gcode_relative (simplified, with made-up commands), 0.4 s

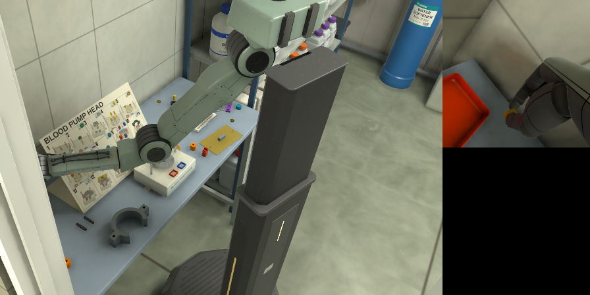R 463 611 81, 14 -11 -98, 85 52 7, 0, tips 19 43 148, 23 68 150, 8 52 78, -14 50 70. Base. Camera -624 804 1257, 51 -53 -68, -66 -75 10

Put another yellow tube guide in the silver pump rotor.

G91 G1 X-60.2 Y-40.7 Z45.9 A0.0 B0.1 C-9.3 S0.3
M100 (middle) 0.0 1.2 -0.9
M100 (ring) 0.0 0.8 -1.5
